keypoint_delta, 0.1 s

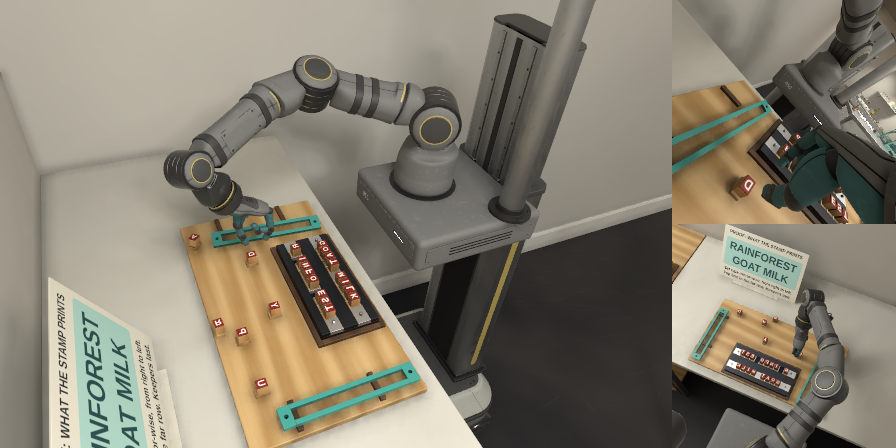R -125 667 763, 1 100 -1, 91 0 41, 15, tips 13 20 104, 13 59 105, 5 36 63. Base. Camera 754, 3 63 77, 100 -5 0

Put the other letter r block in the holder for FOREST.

R495501482493501503505501495t500500500i500500500m500500500 B500500500
